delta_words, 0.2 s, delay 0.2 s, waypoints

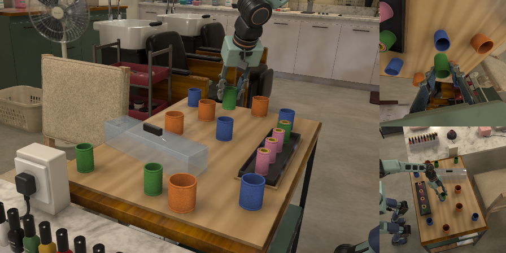R 131 299 1027, -9 88 46, -98 0 -19, 39. Base. Camera 443, 2 37 93, 100 -4 0

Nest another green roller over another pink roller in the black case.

R right 76 down 1 near 66 tipnear 1 tipright 1 close 9 B500500500
